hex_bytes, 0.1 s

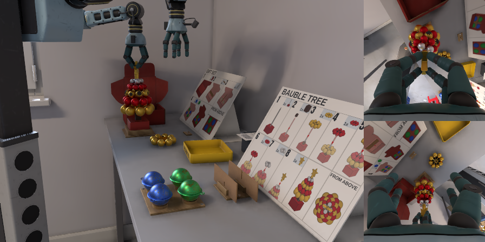R -21 56 1282, 0 100 0, -43 0 -90, 100, tips 19 -58 131, 19 58 131, -19 58 131, -19 -58 131. L -193 108 1368, 0 100 -1, 99 0 -12, 5, tips 19 11 129, 19 -10 130, -19 -12 131, -19 10 130. Base. Camera 1168, 0 25 97, 100 0 0

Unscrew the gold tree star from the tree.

8008008008008008001B98008008008008008008008008008008008008008008007FF7FB5BDFFF80086083980076D86D800761880800893873800800800
